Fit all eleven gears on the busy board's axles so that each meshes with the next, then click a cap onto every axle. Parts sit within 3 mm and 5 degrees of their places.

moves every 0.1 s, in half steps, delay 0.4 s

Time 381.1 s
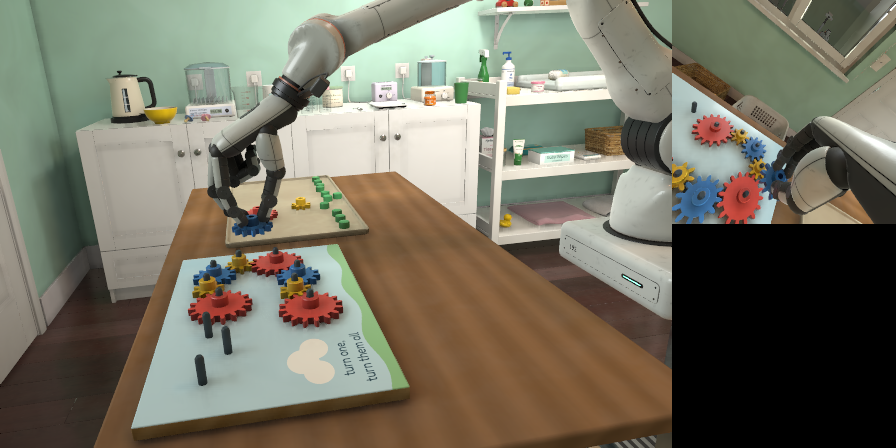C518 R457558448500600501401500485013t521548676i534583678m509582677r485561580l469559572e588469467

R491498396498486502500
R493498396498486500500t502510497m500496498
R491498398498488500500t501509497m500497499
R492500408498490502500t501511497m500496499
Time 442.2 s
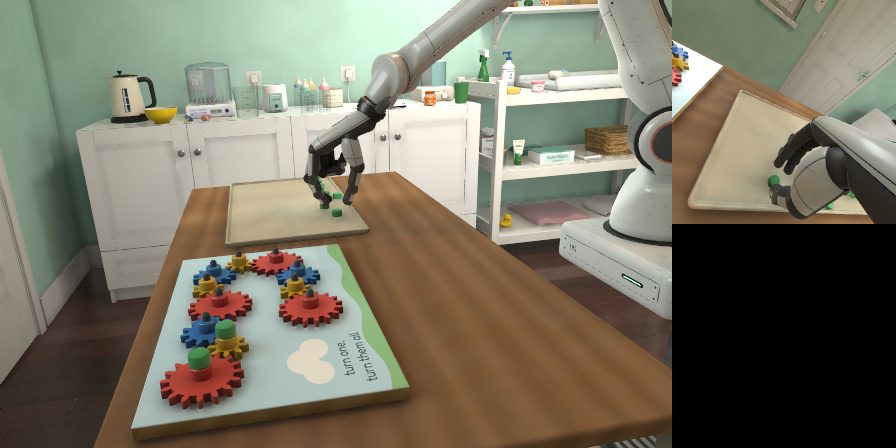C518 R494572523500600500402500521026t521542676i534590678m509590678r486557594l469555584e611457487

R502508500
hold
R502500498
hold
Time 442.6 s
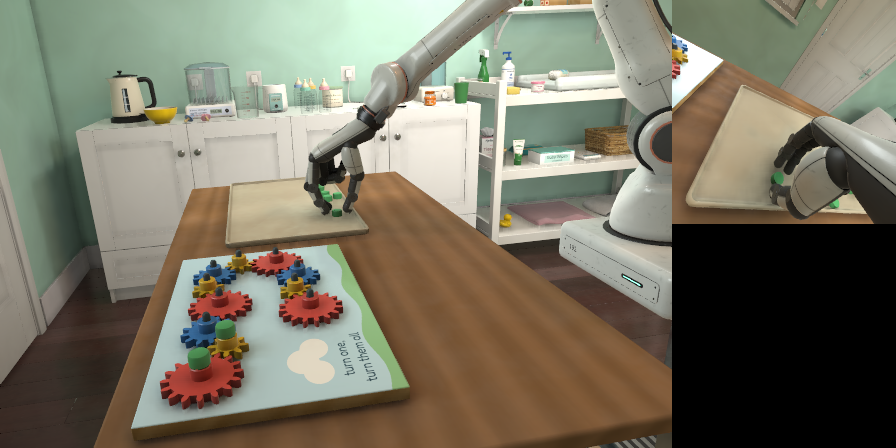C518 R493577524500600500402500521026t521542676i534590678m509590678r486557594l469555584e608458489

Ri500501500
hold
Rt500502500i500497500m500498500
Rt500504500i500495500m500496500
Ri500495500m500496500
Rt500504500i500494499m500495500
Rt500503500i500494500m500495500
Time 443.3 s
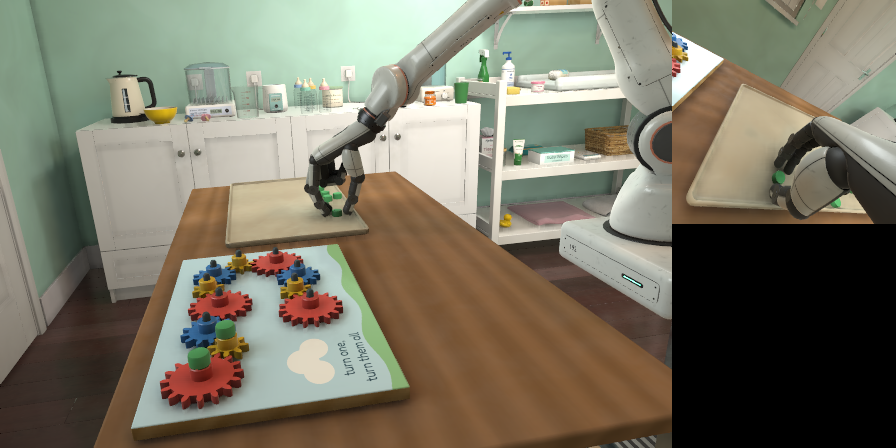C518 R493578524500600500402500521026t521543676i534590678m509590678r486557594l469555584e608458489

Rt500500501m500495500
Rt500501499i500500499m500500499
Rt501507498i499499499m500499499r500500498l501501498
Rt501511497i499498498m500498498r500500496l501501496
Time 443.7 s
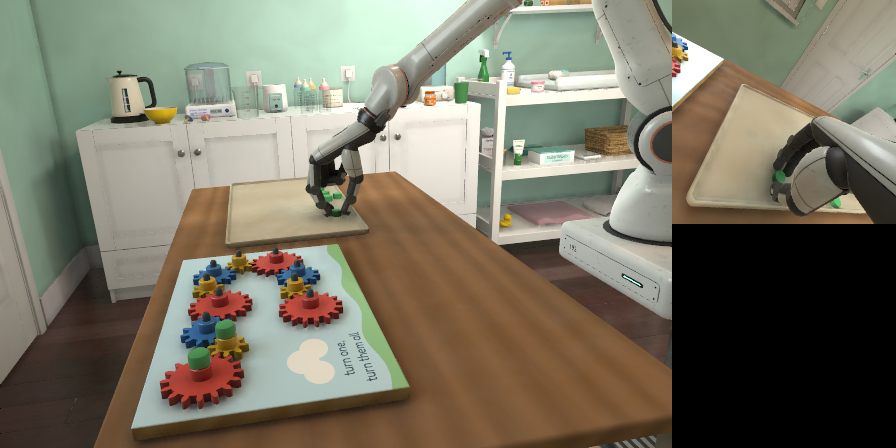C518 R493578524500600500402500521016t521547676i534583678m509584678r486557594l469555584e608458489

Ri499496499r500500496
R500498500i499495499m500495499r500500496l501501496
R500484500r500500496l501501497
R500466498m500495498r500501496l501501497
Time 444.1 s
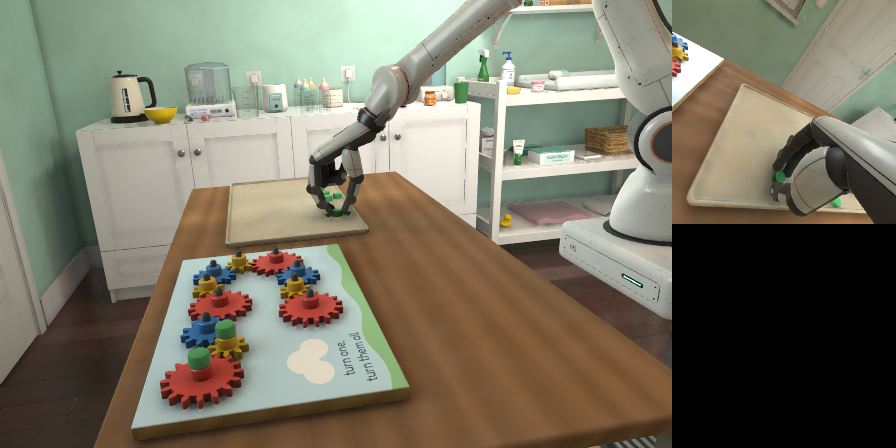C518 R494578524500600500402500521015t521548676i534583678m509584678r486557592l470556582e608458489

R497442486502498500500r500501496l500501497
R492430468500496500500
R483436441500494500500r500501496l500501497
R474452417500490500500
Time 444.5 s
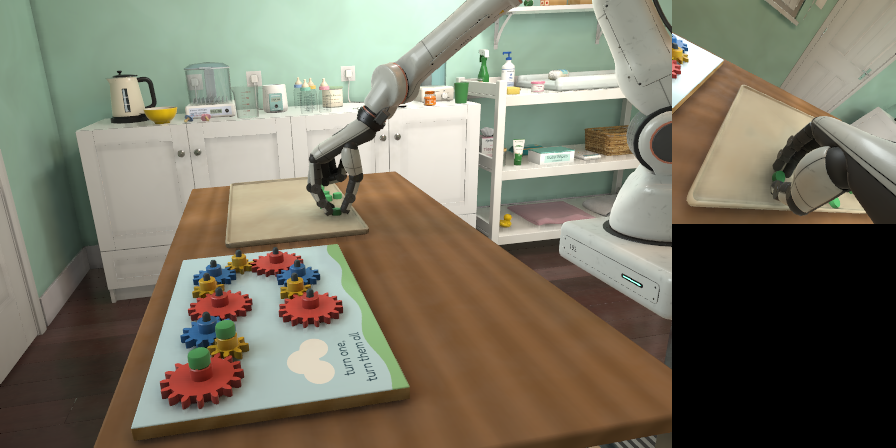C518 R493575524500600500402500521014t521548676i534583678m509584678r486557587l470557578e609458488

R469472401500488498500r500501497l500501497
R469484399500488498500r500502498
R469494399500488500500
R471496399498488502500
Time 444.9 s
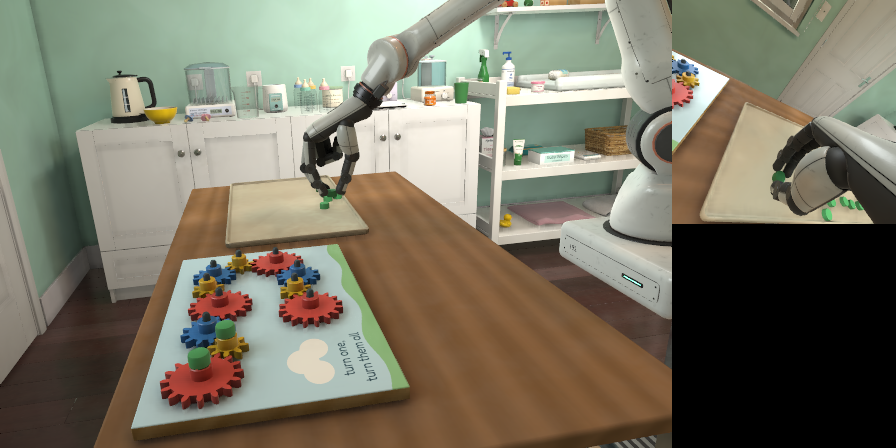C518 R490562512500600500401500516014t521548676i533583678m509584678r486558582l469559574e613455483

R469498397498488502500m499496499r499502499
R469498397498486500500
R469500399498486500500
R471498397498486502500
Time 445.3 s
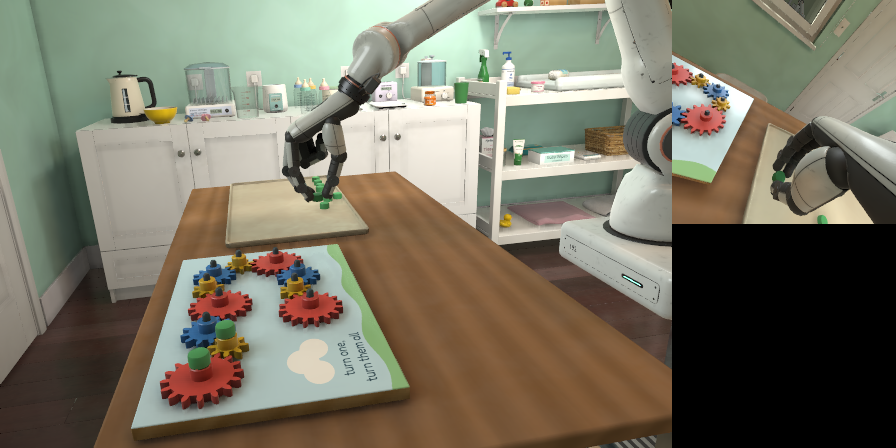C518 R483560490500600501400500507014t521548676i533583678m509584678r486560580l469559572e610456479

R471498399498486502500
R469498399498488502500
R469498399498488502500
R471498399498486502500
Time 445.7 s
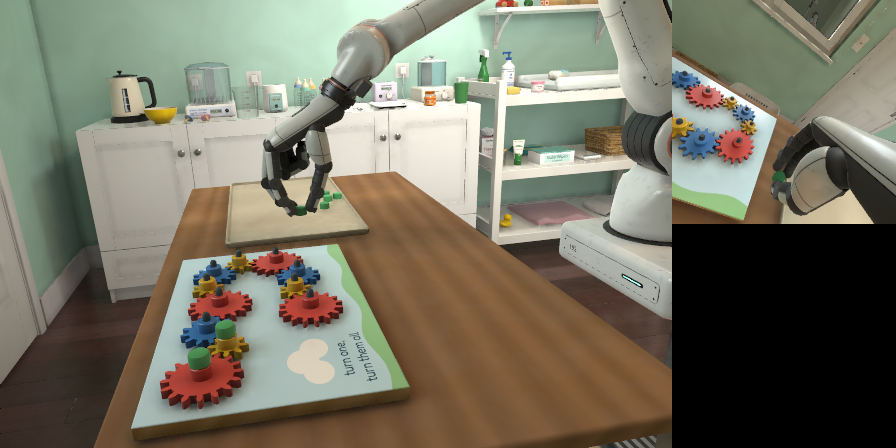C518 R475560467501600501400501497014t521548676i533583678m508583678r485561580l469559572e604459474

R471498399498486502500
R471498399498486500500
R469498401498486500500
R469498401496488502500
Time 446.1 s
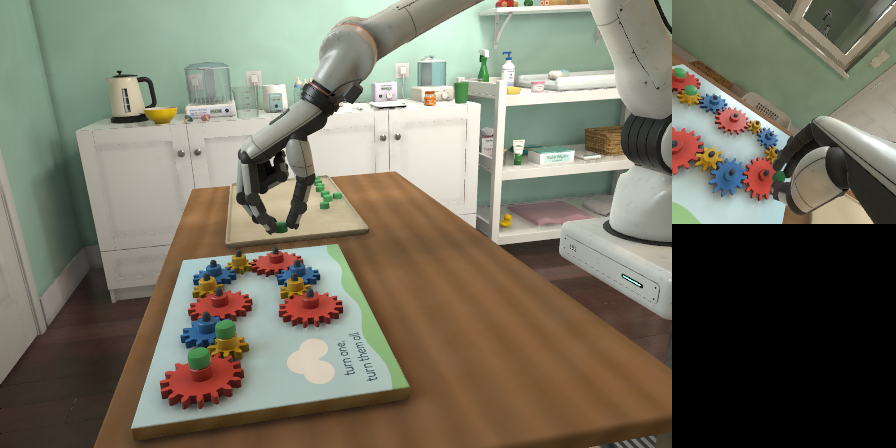C518 R468560445500600501401500487014t521548676i533583678m508583678r485561580l469559572e597463467

R469498399496488502500
R469498399498488502500
R469498403498490502500
R472500407498490502500
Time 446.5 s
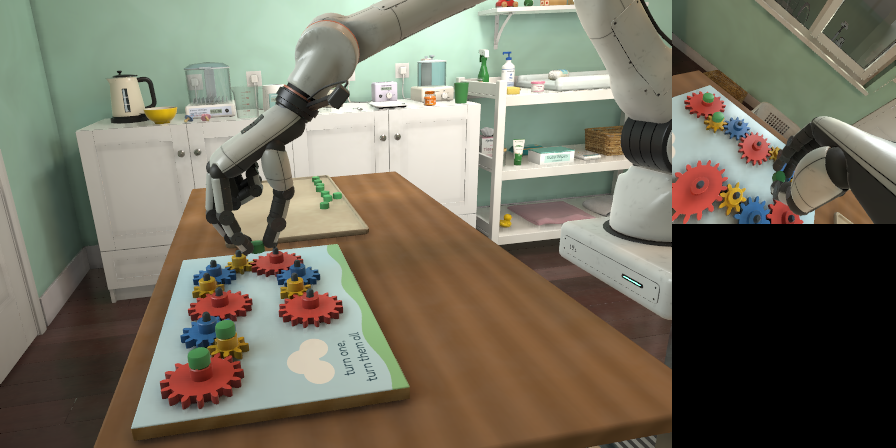C518 R461560423501600501403501477014t521548676i533583678m508583678r485561580l469559572e589470460

R476504421498492502500
R481510439498494502500
R488512465
R493514484496498502500
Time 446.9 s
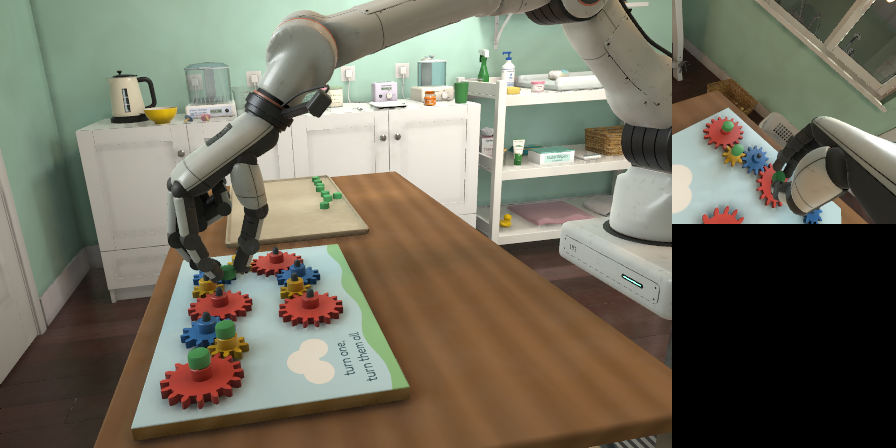C518 R454560401501600501405501469014t521548676i533583678m508583678r485561580l469559572e580481451

R498508498
hold
hold
hold
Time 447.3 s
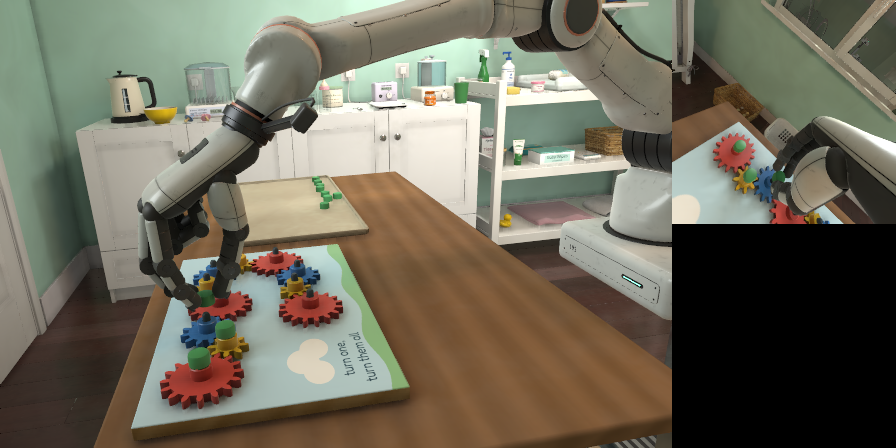C518 R451563391501600501406501466014t521548676i533583678m508583678r485561580l469559572e576488446

hold
hold
hold
R500498504
hold
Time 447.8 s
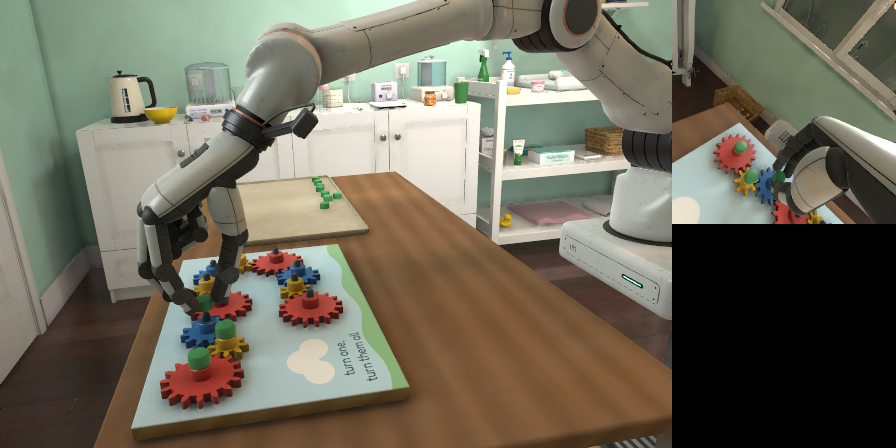C518 R451564391500600500406500466014t521548676i533583678m508583678r485561580l469559572e576487446

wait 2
R504502504
R504510504
R502512504
R502512502
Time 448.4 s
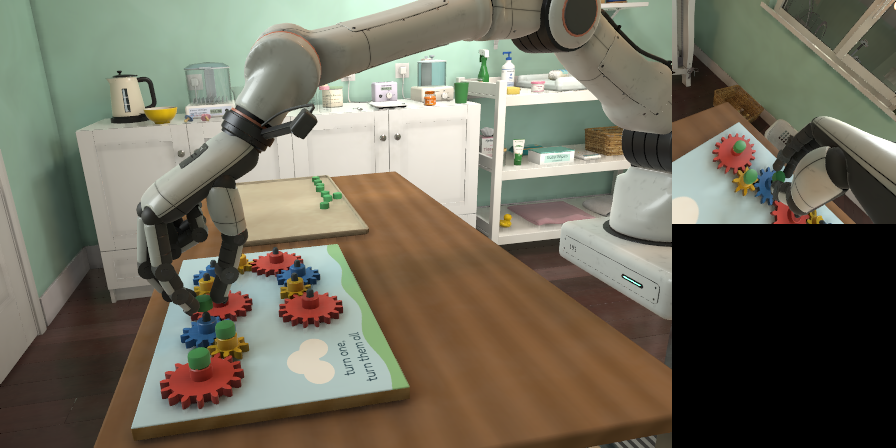C518 R451564392500600500406500466014t521548676i533583678m508583678r485561580l469559572e576487446

R502512502
R502512502
R502512502
R502512502
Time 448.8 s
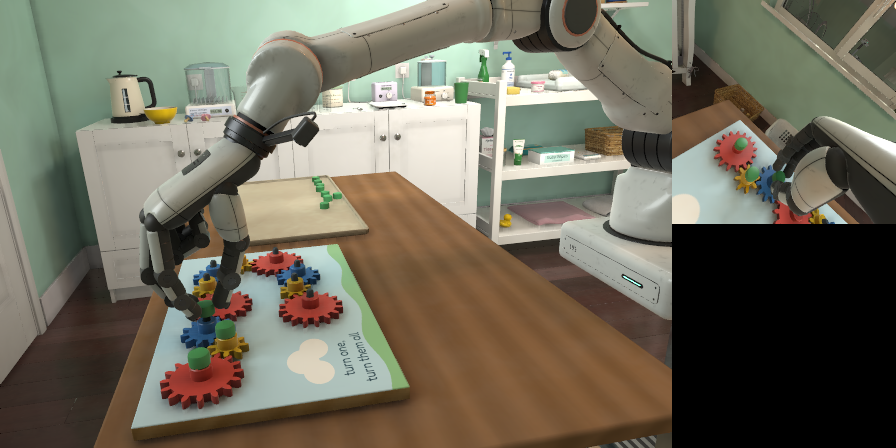C518 R451567392500600500406500466014t521548676i533583678m508583678r485561580l469559572e576487447

Rt500508498
hold
hold
hold
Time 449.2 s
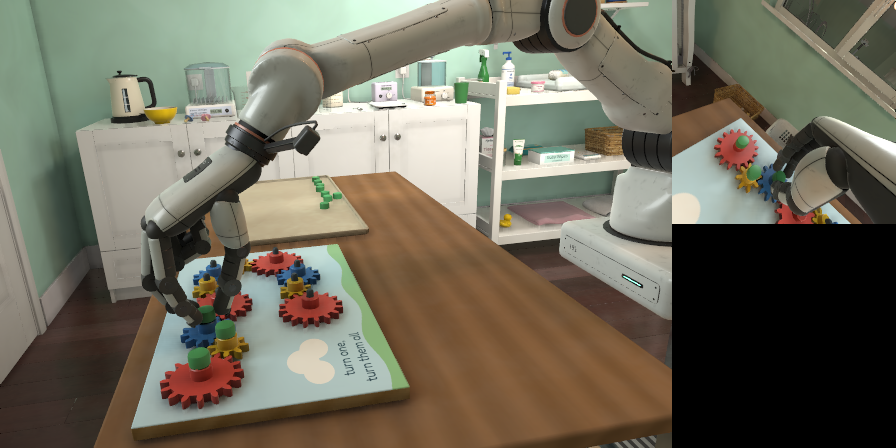C518 R451568392500600500406500466014t521548676i533583678m508583678r485561580l469559572e576488446

Rt501518495i499492497m500493497r500499501l501499501
Rt503529489i498486495m500487494l501499502
R502512502t503535486i497484493m499485492l501500501
R502516502t504536486i497484494m499484493r500501499
R502516502m499484493l500501499
R502514502t504535486
R502508502
